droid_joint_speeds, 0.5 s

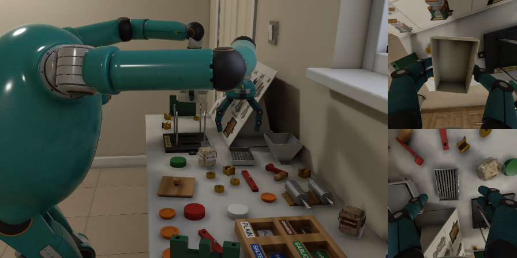R joints 97 63 -67 95 -87 92 80, 527 -208 936, 0 0 -100, -89 45 0, 97, tips 0 -57 146, 12 57 147, -12 57 147. L joints 109 54 -77 85 -86 91 -73, 564 155 960, 4 6 -100, -62 -78 -8, 66, tips 0 43 145, 12 -40 146, -12 -40 146. Torso joints 434. Base. Camera -103 -1102 1284, 45 84 -32, 89 -46 2

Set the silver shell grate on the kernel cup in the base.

[-0.14, -0.14, -0.08, -0.21, -0.14, -0.15, -0.14, 0.29, 0.000, 0.005, 0.000, 0.000, 0.001, 0.000, 0.000, 0.001, 0.000, 0.26, -0.35, 0.08, 0.18, 0.17, 0.18, 0.96, 0.60, 0.000, 0.000, 0.000, 0.000, 0.000, 0.000, 0.000, 0.000, 0.000, 0.000, 0.000, 0.000, 0.000]
